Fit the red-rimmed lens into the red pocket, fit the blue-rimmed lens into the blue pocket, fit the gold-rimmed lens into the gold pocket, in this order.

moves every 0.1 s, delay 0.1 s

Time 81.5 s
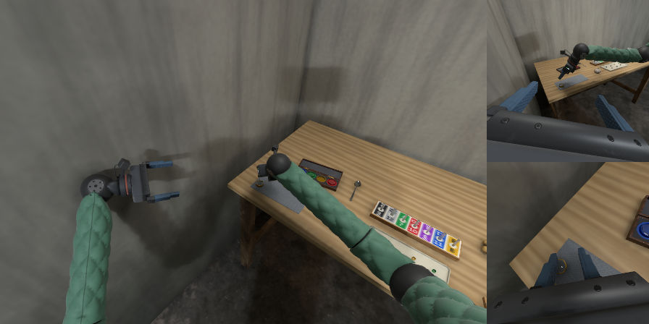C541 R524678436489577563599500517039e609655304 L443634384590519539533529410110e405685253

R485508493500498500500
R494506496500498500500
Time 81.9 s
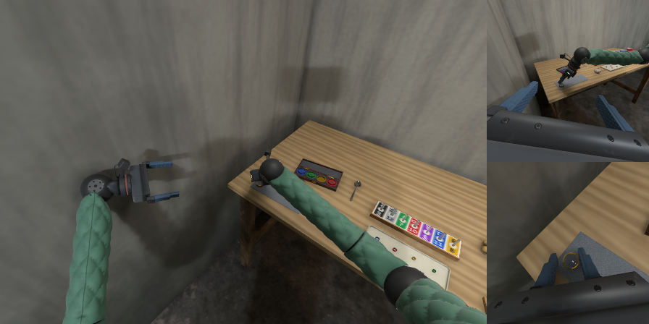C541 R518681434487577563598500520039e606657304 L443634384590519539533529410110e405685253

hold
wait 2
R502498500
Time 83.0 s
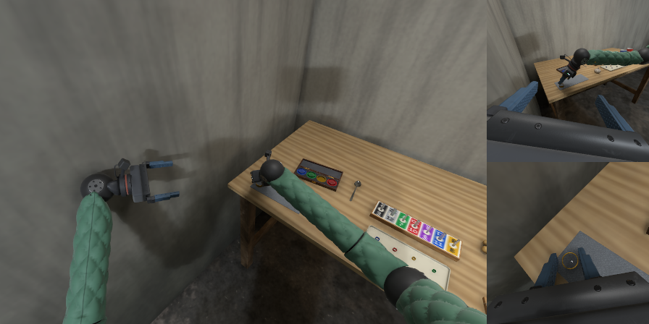C541 R518683434487577563598500520040e606657303 L443634384590519539533529410110e405685253

R501508499
R501506499
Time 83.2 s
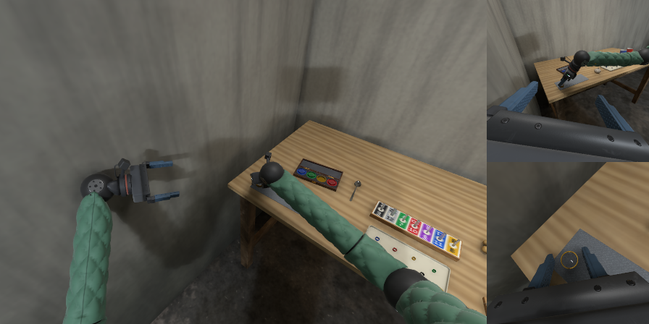C541 R518685434487577563598500520053e606658303 L443634384590519539533529410110e405685253

hold
hold
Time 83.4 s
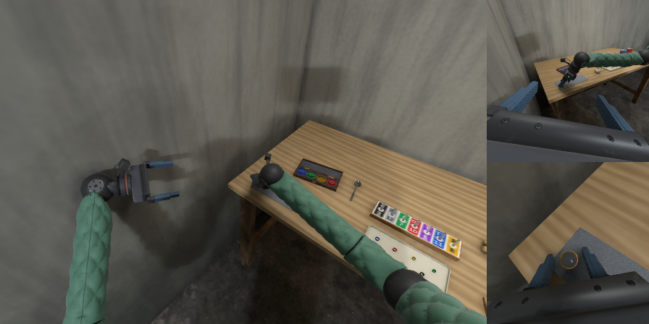C541 R518687434487577563598500520053e605658302 L443634384590519539533529410110e405685253

hold
R501499499500500500460
R501499499500500500460
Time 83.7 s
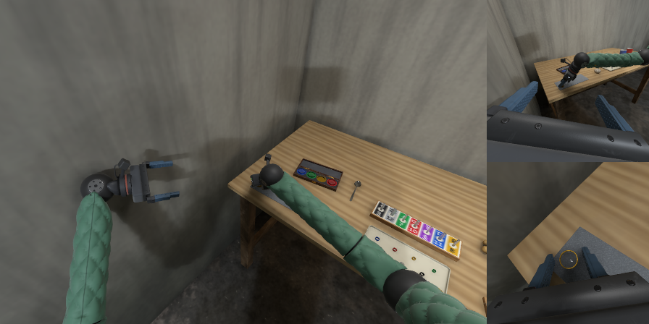C541 R518687434487577563598500520053e605658302 L443634384590519539533529410110e405685253

R500498499500500500460
hold
hold
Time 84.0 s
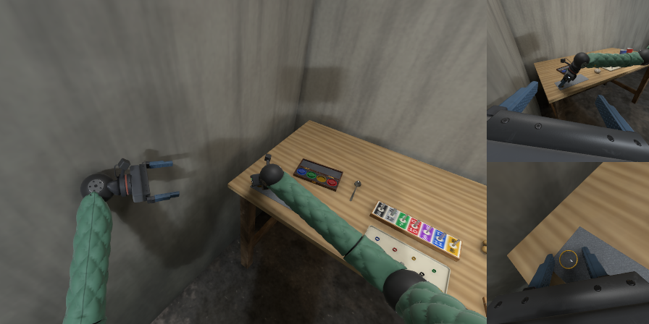C541 R518687434487577563598500520053e605658302 L443634384590519539533529410110e405685253

hold
hold
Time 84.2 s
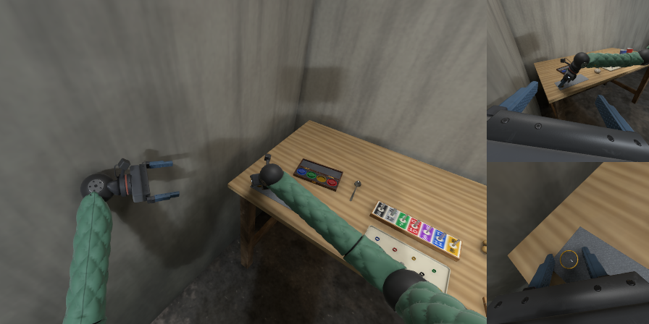C541 R518687434487577563598500520053e605658302 L443634384590519539533529410110e405685253

R501499499500500500464
hold
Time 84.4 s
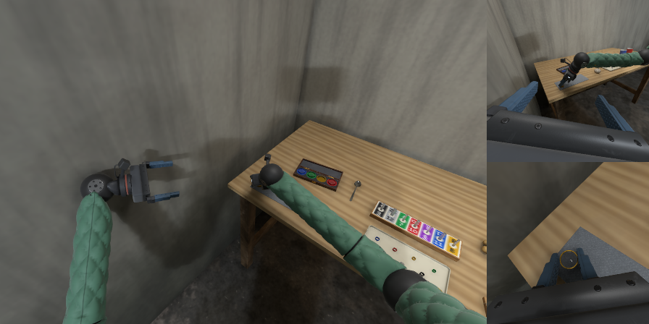C541 R518687434487577563598500520034e605658302 L443634384590519539533529410110e405685253

hold
R503494499
R507487499
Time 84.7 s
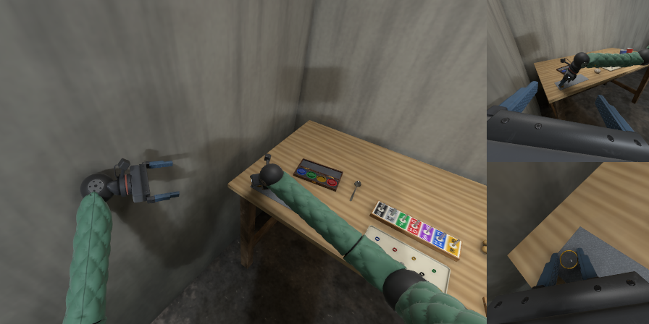C541 R518687434487577562598500520034e605658302 L443634384590519539533529410110e405685253

R516480500500502500500
R529478501500504500500
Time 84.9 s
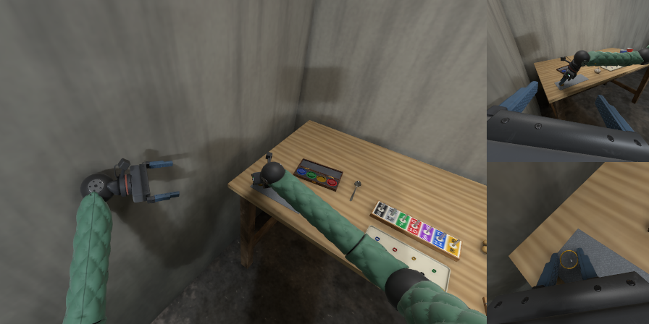C541 R520684434487577563598500520034e606657302 L443634384590519539533529410110e405685253

R541479502500505500500
R547484503500506500500
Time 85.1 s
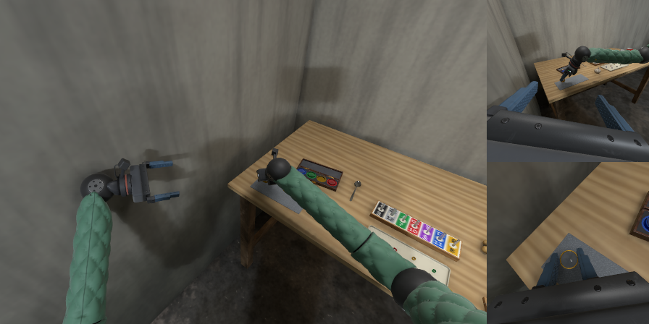C541 R527680434489577563599500517034e610656302 L443634384590519539533529410110e405685253

R550488504500507500500
R551492503500507500500
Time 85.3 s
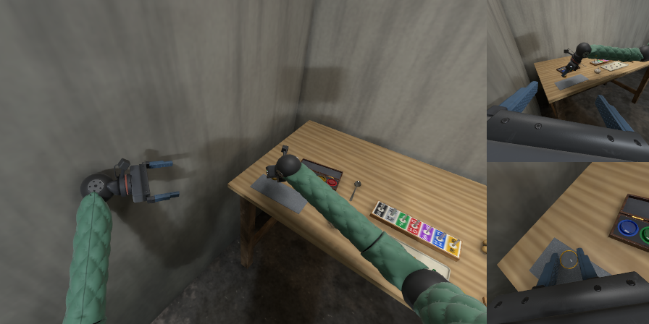C541 R537677435492577563599500512034e615654301 L443633384590519539533529410110e405685253

R552494503500508500500
R551496502500508500500
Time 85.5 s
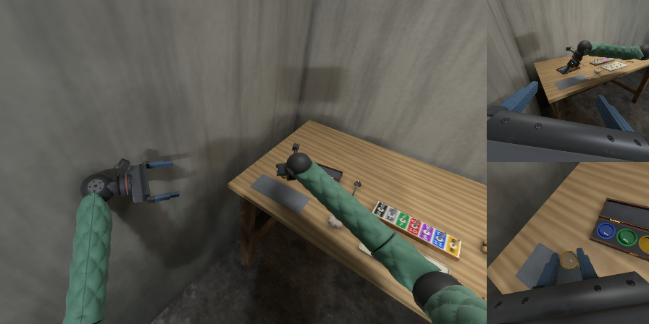C541 R548676436496577564600500507034e620653299 L443634384590519539533529410110e405685253

R551498503500507500500
R552500503500507500500
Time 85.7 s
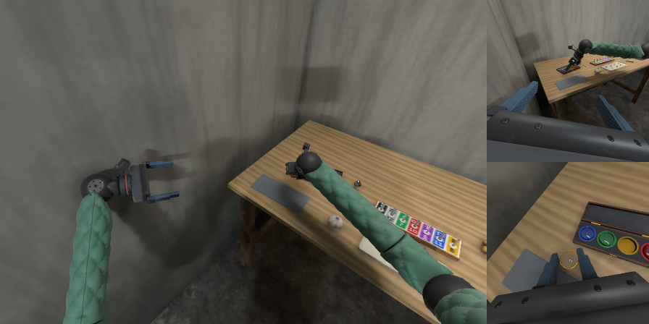C541 R559675437499577564600500501034e625651296 L443634384590519539533529410110e405685253

R550501503500508500500
R550503503501508500500
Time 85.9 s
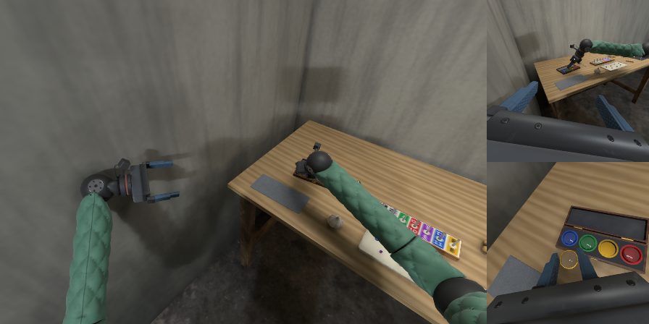C541 R571676438503577563600500495034e629650294 L443633384590519539533529410110e404685253

R543505502501506500500
R537508501500505499500
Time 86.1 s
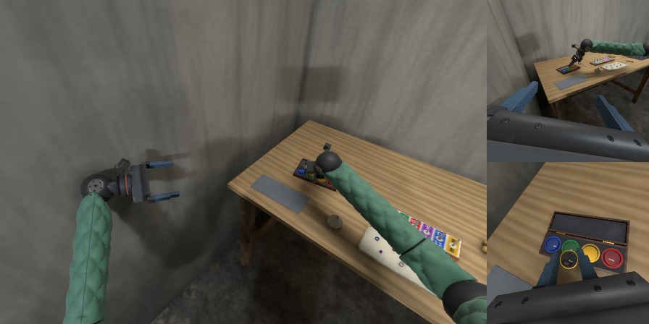C541 R581677439506577564599501490034e633649292 L443633384590519539533529410110e404685253

R527509501
R515508500
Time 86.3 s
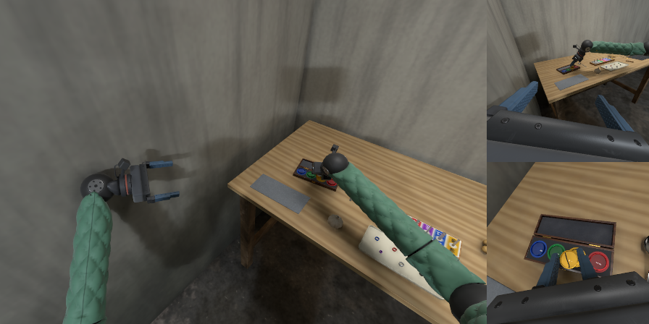C541 R588679439508577563599500487034e635648290 L443633384590519539533529410110e404685253

R507506500501501500500
R502502499
